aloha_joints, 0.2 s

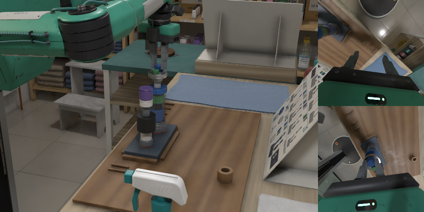R joints 96 12 -84 97 -84 96 9, 512 57 243, 0 0 -100, 97 -22 0, 22. L joints 105 58 -94 130 101 -92 102, 431 237 233, 0 0 -100, -51 86 0, 72. Torso joints 692. Base. Camera 860 -1105 619, -26 88 -39, 96 29 1
[1.826, 1.019, -1.635, 2.269, 1.765, -1.603, 1.786, 0.65, 1.667, 0.202, -1.471, 1.698, -1.464, 1.672, 0.162, 0.20, 0.692, 0.000, 0.000, 0.000]

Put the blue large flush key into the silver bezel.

[1.826, 1.019, -1.635, 2.269, 1.765, -1.603, 1.786, 0.65, 1.659, 0.204, -1.476, 1.703, -1.472, 1.665, 0.163, 0.00, 0.692, 0.000, 0.000, 0.000]
